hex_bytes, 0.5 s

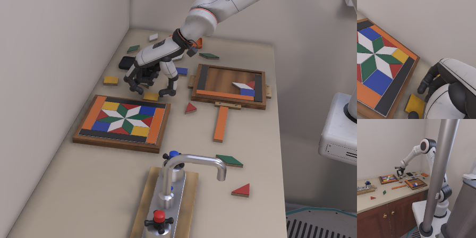R -31 752 1302, 0 100 0, -99 0 12, 26, tips 24 33 154, 23 100 156, 9 62 106, -14 57 94, -31 56 84. Base. Camera 768, 4 54 84, 100 -7 0

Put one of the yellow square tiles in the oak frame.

806801894800800800E1280D86980080E7C0802800800800800800800800800800800800800
